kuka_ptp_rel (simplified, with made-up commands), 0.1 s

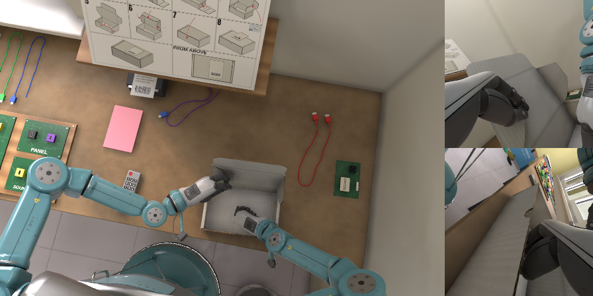R joints -64 113 18 123 -37 -10 71, 377 -274 16, 37 -7 -93, 19 98 0, 0, tips 11 39 122, 22 45 121, 4 49 125. L joints 84 5 -113 103 154 51 -58, 436 -195 150, 30 -64 -71, -59 46 -66, 0, tips 14 -42 124, 22 -51 125, 4 -51 124. Torso joints 255. Base. Camera 292 -204 1286, 22 3 -98, 14 -99 0

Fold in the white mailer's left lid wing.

L: PTP_REL {A1 -0.07, A2 -0.09, A3 0.00, A4 -0.09, A5 -0.03, A6 0.01, A7 0.00}
L: GRIP(0.3)
